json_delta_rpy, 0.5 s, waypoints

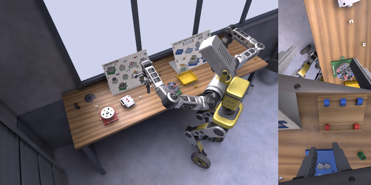R 211 -592 126, -1 1 -100, -31 -95 -1, 33. L 471 308 286, 0 0 -100, 61 -80 0, 110. Base. Camera -127 1060 1371, 44 -47 -77, -80 -59 -9

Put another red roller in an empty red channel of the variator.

{"right": {"position": {"x": -35.2, "y": -89.4, "z": -29.0}, "rotation": {"roll": -0.5, "pitch": -0.2, "yaw": -12.3}}, "left": {"position": {"x": 0.2, "y": 0.0, "z": -0.5}}, "base": {"forward": 0.0, "left": -0.1, "turn_left": 0.0}}
